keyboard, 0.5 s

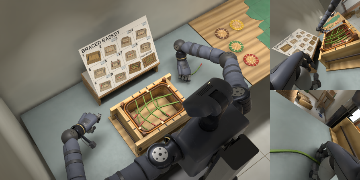R 308 1654 1087, 0 100 0, 31 0 -95, 9, tips 17 29 106, 18 64 108, 7 43 74, -10 40 66, -21 39 59. L -193 1447 671, 15 95 27, -47 31 -83, 8, tips 18 -30 107, 18 -63 108, 6 -43 74, -10 -41 66, -21 -39 59. Base. Camera 2410, 0 86 52, 100 0 0

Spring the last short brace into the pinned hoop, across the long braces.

R> x9 thumb 0 4 0 index 0 -9 1
